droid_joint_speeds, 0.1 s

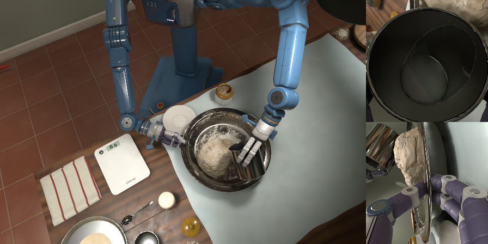R joints 90 -23 37 94 -61 50, 643 230 52, 4 97 -25, 5 -25 -97, 0, tips 0 -7 145, 12 8 146, -12 6 146. L joints 144 50 81 -2 -27 -62, 664 480 151, 63 -23 -74, -69 25 -67, 94, tips 0 57 145, 12 -54 146, -12 -54 147. Torso joints 622. Camera 984 389 997, -41 -17 -90, -29 95 -5

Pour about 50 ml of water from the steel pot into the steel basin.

[0.00, 0.00, 0.00, 0.00, 0.00, 0.00, 1.00, 0.000, 0.000, 0.000, 0.000, 0.000, 0.000, 0.000, 0.000, 0.000, 0.09, 0.12, 0.20, -0.12, 0.30, -0.10, 0.37, 0.000, 0.000, 0.000, 0.000, 0.000, 0.000, 0.000, 0.000, 0.000, 0.000]
